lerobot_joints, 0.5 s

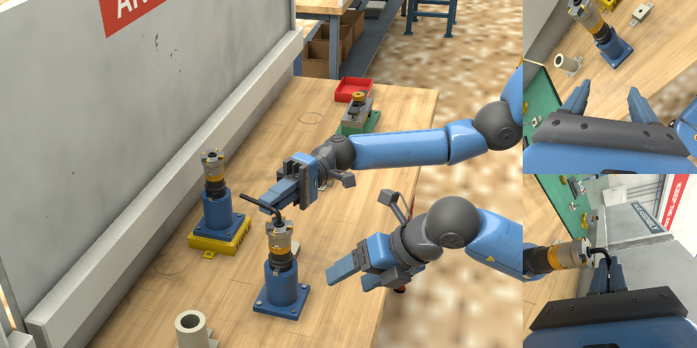R joints -6 24 62 93 -51 -4, 697 23 215, 54 84 0, 0 0 100, 8. L joints -4 -2 117 12 -74 115, 546 140 151, 63 -24 -74, -76 -41 -51, 68. Torso joints 770. Camera 563 915 849, 13 -83 -53, -99 -13 -5
{"right_j1.pos": -5.9, "right_j2.pos": 24.4, "right_j3.pos": 62.5, "right_j4.pos": 92.8, "right_j5.pos": -51.3, "right_j6.pos": -4.0, "right_grip.pos": 8, "left_j1.pos": -4.0, "left_j2.pos": -2.3, "left_j3.pos": 116.5, "left_j4.pos": 11.7, "left_j5.pos": -73.7, "left_j6.pos": 114.8, "left_grip.pos": 72, "t1.pos": 770.1}

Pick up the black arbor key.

{"right_j1.pos": -5.8, "right_j2.pos": 24.3, "right_j3.pos": 62.9, "right_j4.pos": 92.2, "right_j5.pos": -51.3, "right_j6.pos": -3.4, "right_grip.pos": 24, "left_j1.pos": -3.9, "left_j2.pos": -2.3, "left_j3.pos": 116.5, "left_j4.pos": 11.8, "left_j5.pos": -73.7, "left_j6.pos": 114.8, "left_grip.pos": 72, "t1.pos": 770.1}
